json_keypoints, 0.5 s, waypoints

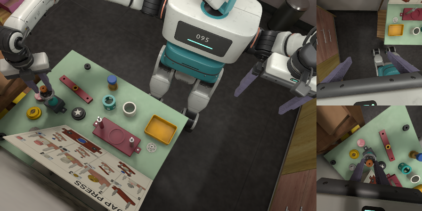R 505 -476 1011, 0 0 -100, -63 77 0, 33. L 350 225 1220, 0 0 -100, 0 -100 0, 128. Camera 745 -13 1758, -43 -5 -90, -36 92 12
{"right": {"points": [504.6, -475.3, 1131.4, 521.9, -496.3, 1011.5, 487.9, -455.0, 1011.2]}, "left": {"points": [349.7, 224.9, 1339.9, 349.8, 150.8, 1220.0, 349.7, 298.8, 1219.9]}}

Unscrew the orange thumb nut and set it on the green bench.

{"right": {"points": [505.2, -474.3, 1131.2, 509.0, -484.4, 1011.2, 501.7, -465.3, 1011.1]}, "left": {"points": [349.8, 225.0, 1339.7, 349.8, 150.9, 1219.8, 349.7, 298.9, 1219.6]}}
